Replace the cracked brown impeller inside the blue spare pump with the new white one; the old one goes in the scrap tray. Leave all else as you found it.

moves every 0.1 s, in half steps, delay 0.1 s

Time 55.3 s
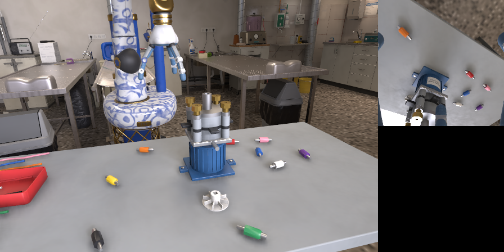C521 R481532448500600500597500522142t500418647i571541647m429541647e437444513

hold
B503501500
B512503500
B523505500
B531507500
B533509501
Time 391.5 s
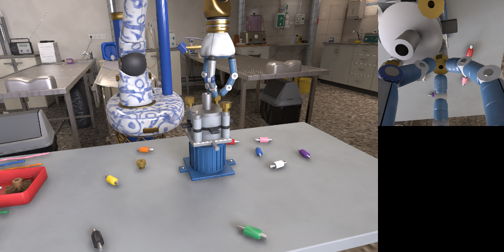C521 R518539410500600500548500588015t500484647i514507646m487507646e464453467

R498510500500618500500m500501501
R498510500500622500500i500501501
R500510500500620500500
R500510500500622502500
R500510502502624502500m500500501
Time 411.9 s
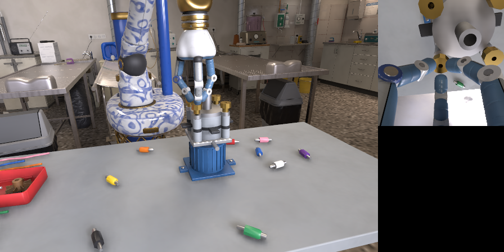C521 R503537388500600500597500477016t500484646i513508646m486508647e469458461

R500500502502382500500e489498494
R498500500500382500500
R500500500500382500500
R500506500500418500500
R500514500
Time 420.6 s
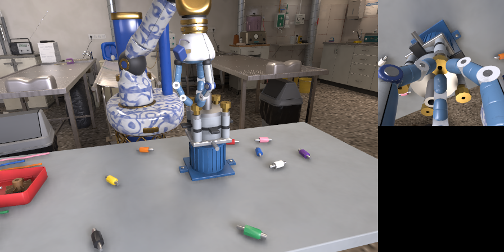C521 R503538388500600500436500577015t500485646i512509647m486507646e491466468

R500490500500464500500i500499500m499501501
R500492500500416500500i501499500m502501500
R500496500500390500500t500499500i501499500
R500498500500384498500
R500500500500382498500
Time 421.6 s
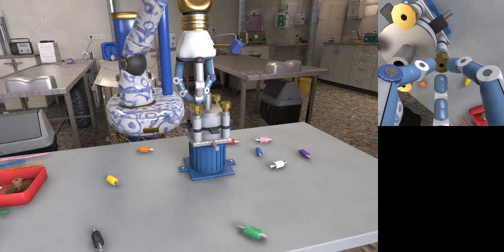C521 R503537388500600500437500422015t500484646i513508647m486508647e479460465

R502500500500382500500
R500498500500382500500
R498498500500384500500
R500500500500382500500e487498493
R500500500502382500500
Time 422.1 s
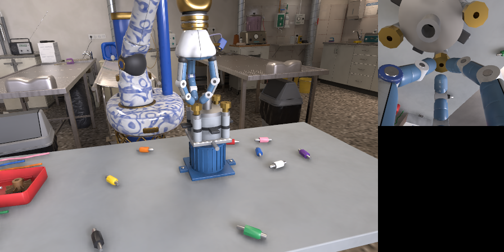C521 R503537388500600499543499410015t500484646i513508647m486508647e474458463

R502500500502380500500
R500500500500382500500
R500500500500382500500
R500500500500384500500
R500500500500384500500
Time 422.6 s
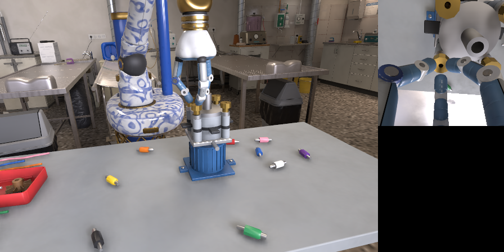C521 R503537388500600500599500489015t500484646i513508647m486508647e470458461

R498500502500384500500
R500500502502384500500
R500506500502418500500e495502495
R500514500
R500514500500530500500
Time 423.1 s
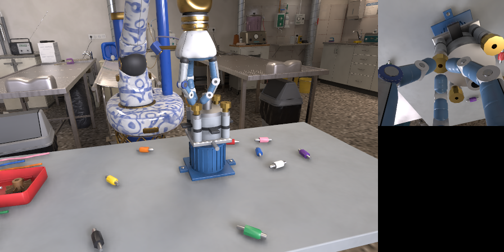C521 R503538388500600500560500580015t500484646i513508647m486508647e466458459

R500508500500584500500
R498508500500612500500
R498508500500620500500
R498508500500622500500
R500508500500622500500
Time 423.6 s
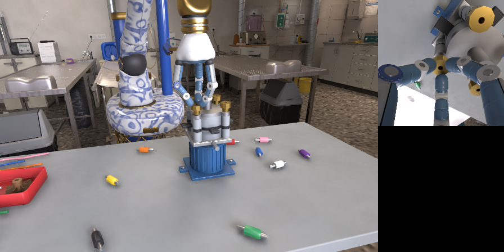C521 R503538388501600500600499508015t500484646i514507647m487509647e469458461

R500508500502622500500t500500501e525506509
R498508500502620500500m499498500
R498508500502622502500
R498508502502622502500i499501500
R500508502500620500500
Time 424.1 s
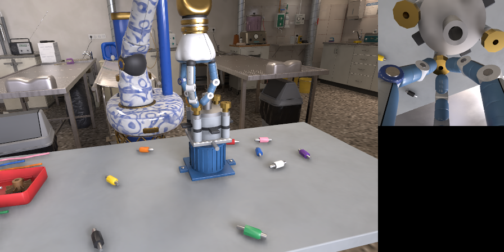C521 R503539388500600500550500413015t500485647i514508647m487509646e475459463

R498508502500620500500m499497500
R498508500502620500500
R500508500502622500500e529510508
R500508502500622500500e530510510
R500508502500620502500t500499500i498501500m499497500e527510510
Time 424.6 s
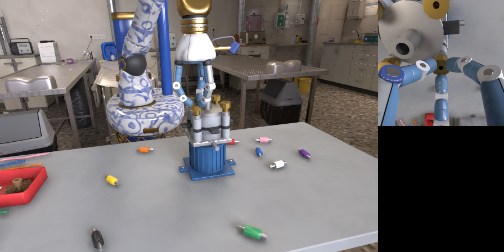C521 R503539388501600500453500412015t500485647i514508646m487508646e480460465

R498508502500620502500m499497501e527512508
R498508502500620500500m499497501e529512508
R500508502500620500500
R500508500502620500500
R500508500502622500500
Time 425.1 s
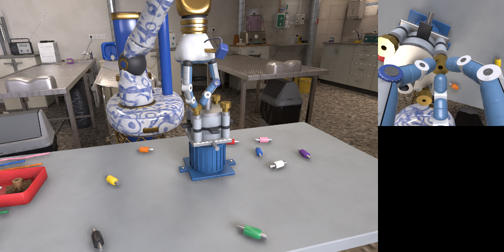C521 R503539388500600499400500504015t500484647i514507646m487507647e486463467

R502508500500620500500
R502508500500586502500i498502500m500499500
R500508500500538502500
R500508500500510500500i498502500
hold
